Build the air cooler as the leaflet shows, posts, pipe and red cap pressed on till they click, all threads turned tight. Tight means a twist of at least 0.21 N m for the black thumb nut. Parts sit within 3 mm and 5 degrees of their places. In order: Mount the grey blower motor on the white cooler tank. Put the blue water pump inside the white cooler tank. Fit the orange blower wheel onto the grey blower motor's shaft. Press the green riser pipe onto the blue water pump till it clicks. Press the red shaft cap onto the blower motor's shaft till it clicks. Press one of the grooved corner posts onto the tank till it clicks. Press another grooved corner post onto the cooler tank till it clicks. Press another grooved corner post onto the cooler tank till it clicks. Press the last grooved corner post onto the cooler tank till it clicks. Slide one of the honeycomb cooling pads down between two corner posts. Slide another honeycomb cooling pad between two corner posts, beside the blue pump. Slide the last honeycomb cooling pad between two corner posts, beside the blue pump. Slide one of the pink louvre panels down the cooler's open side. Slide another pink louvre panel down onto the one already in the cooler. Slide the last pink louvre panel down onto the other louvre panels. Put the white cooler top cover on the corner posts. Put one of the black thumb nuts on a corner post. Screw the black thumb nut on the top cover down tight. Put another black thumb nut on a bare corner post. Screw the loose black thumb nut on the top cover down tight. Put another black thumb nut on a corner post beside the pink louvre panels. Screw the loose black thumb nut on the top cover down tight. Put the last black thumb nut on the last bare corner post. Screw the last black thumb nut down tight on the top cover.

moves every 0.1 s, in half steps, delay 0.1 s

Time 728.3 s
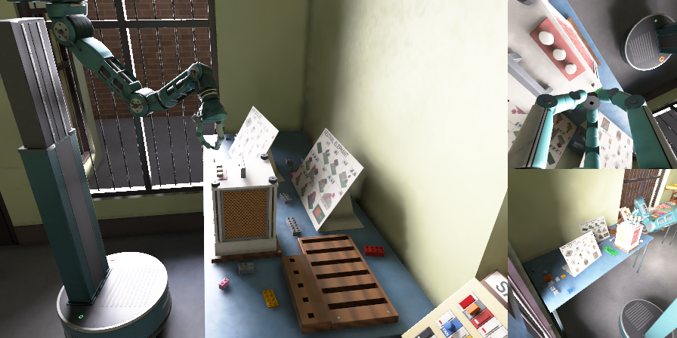C526 R465616530500600500446500584021t500481652i516509652m483510652e398586561

Ri485492492m515488491
R500502500i485492492m515488491
Ri485492492m515488491
Ri485492492m515488491
Ri485492492m515488491
Ri485492492m515488491
Rt499512495i485492492m515488491
Rt499512495i484492492m515488491
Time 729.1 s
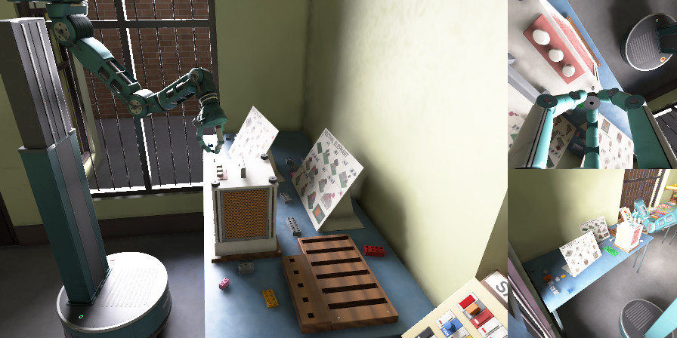C526 R465618530500600500445500584021t500481652i516509652m483510652e397587562

Rt499512495i484492492m515488491
Rt499512494i485492492m515488491
R500508500t499512494i485492492m515488491
R499520498t499512494i485492492m515488491
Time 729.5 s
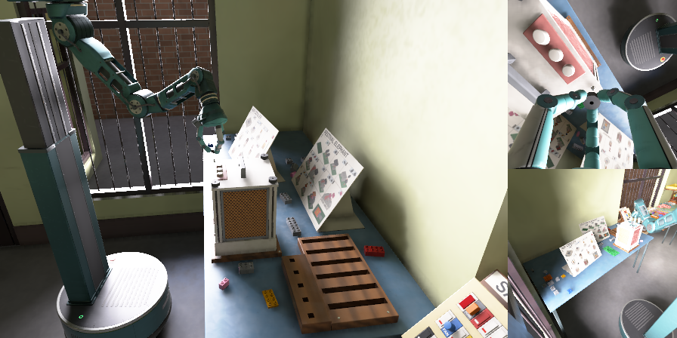C526 R465618530500600500445500584021t500481652i516509652m483510652e397587562

R499526498i484492492m515488491
R499522498t499512495i485492492m515488491
R500516500t499512495i485492492m515488491
R500510500i485492492m515488491
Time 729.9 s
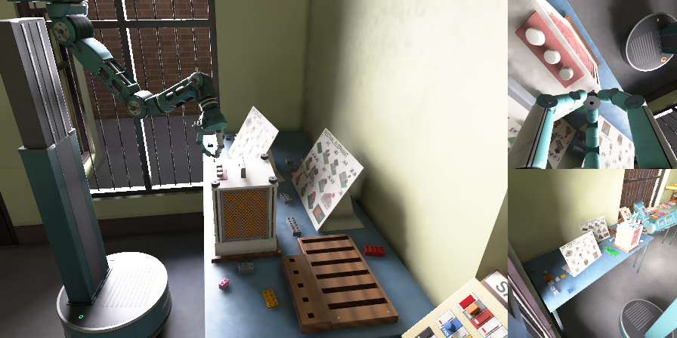C526 R465623529500600500445500584021t500481652i516509652m483510652e396588562

R500508500t499512494i485493492m515488491
R500508500t499512494i485493492m515488491
R500510500t499512494i485493492m515488491
R500512500i485493492m515488491
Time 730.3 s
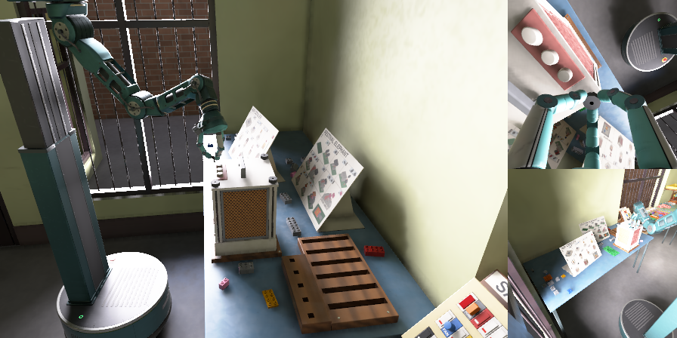C526 R465624529500600500445500584021t500481652i516509652m483510652e396588562

R500512500i485493492m515488491
Rt499512495i485493493m515488491
Rt499512495i485493493m515488491
R498512501i485493493m515488491
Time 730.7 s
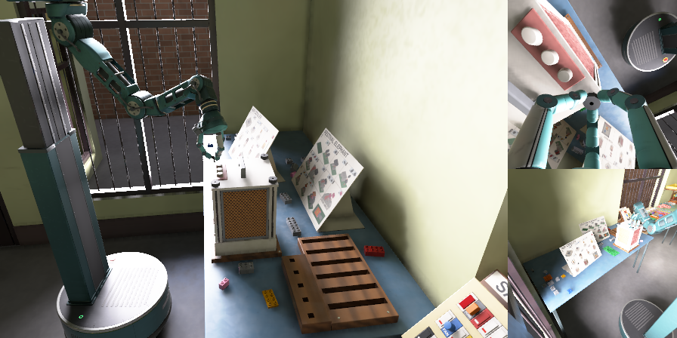C526 R465624529501600500445501584021t500481652i516509651m483510652e396588562

Rt499512494i485493493m515488491
R498504501t499512494i485493493m515488491
R498496501t499512494i486493493m515488491
R498496501i485493493m515488491
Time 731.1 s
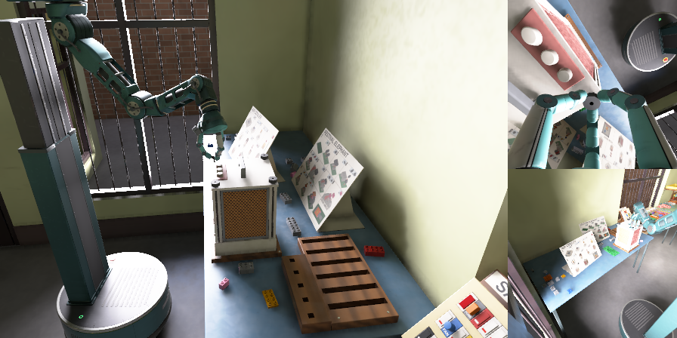C526 R465624530500600500446500584021t500481651i516509652m483510652e396588562

R500500500t499512495i485493493m515488492
R498504501t499512495i485493493m515488491
R498506501t499512495i485493493m515488491
R498510501i485493493m515488491
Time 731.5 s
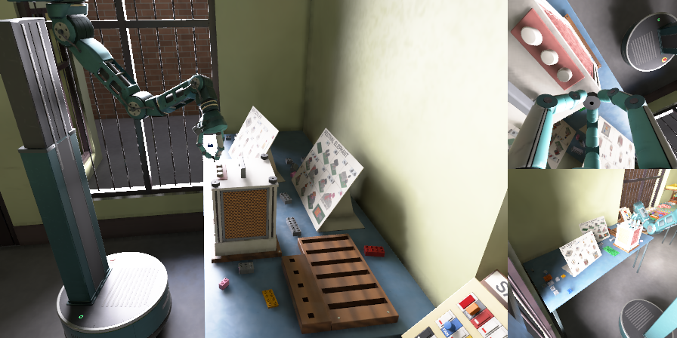C526 R465624530500600500445500584021t500481652i516509652m483510652e395589562

R500514500t499512494i485493493m515488491
Rt499512494i485493493m515488491
R498514501t499512494i485493493m515488491
Rt499512495i485493493m515488491
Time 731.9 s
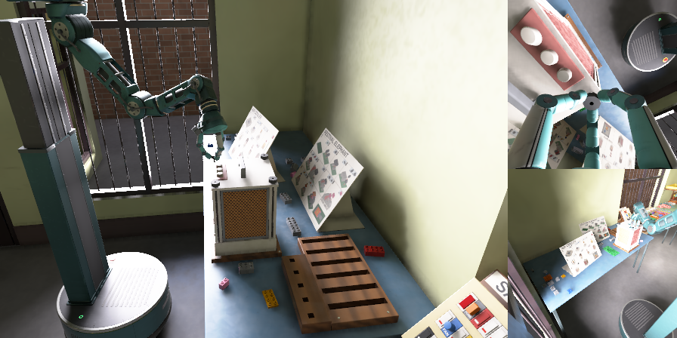C526 R465624530501600500445501584021t500481651i516509652m483510652e395589562

Rt499512495i485493493m515488491
R498512501t499512495i485493493m515488491
R500500500t499512495i486493493m515488492
R500486500i486493493m515488491
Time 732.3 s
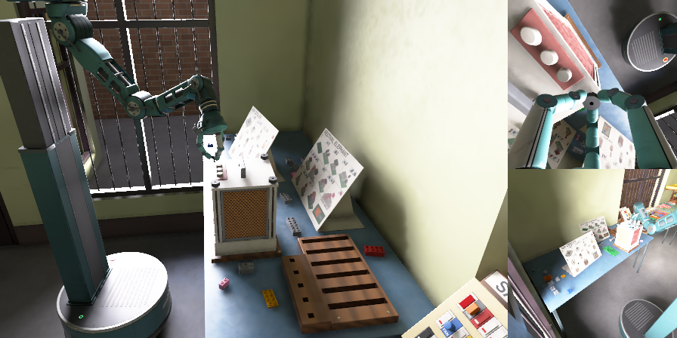C526 R465624530501600500445500584021t500481652i516509652m483510652e396589562

R500474500t499512494i486493493m515488491
R500466500t499512494i486493493m515488490
R500476500t499512494i486493493m515488490
Rt499512495i485493493m515488491
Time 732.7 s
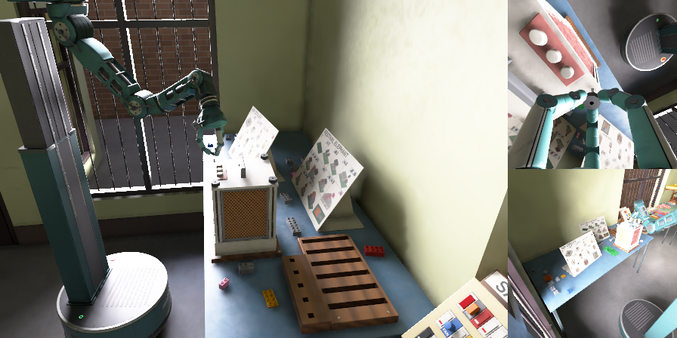C526 R465619530500600500445500584021t500481651i516509652m483510652e397587562

Rt499512495i485493493m515488492
Ri485493493m515488492
Rt499512494i485493493m515488491
Rt499512494i485493492m516487490
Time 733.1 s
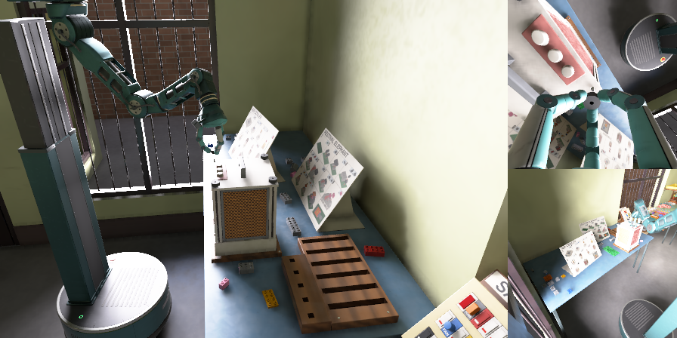C526 R465619530500600500445500584021t500481652i516509652m483510652e397587561

Rt499512494i485493492m516487490
Rt499512494i485493492m516487490
Rt499512495i485493493m515488491
R501508502t499512495i485493493m515488491
